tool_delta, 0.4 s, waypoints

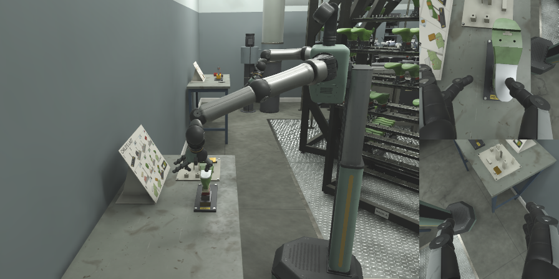R 264 442 2181, -31 78 -54, -87 -1 49, 126, tips 0 -75 145, 23 74 147, 0 74 147, -23 74 147. L -61 606 1395, 0 85 52, 100 2 -4, 59, tips 0 39 145, 23 -101 131, 0 -38 146, -23 -102 130. Base. Camera 773, 0 32 95, 100 1 0

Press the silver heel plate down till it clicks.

R500499499500500500500 L495497501500499500499t500500500i500498498m500501500r500500500 B500500500
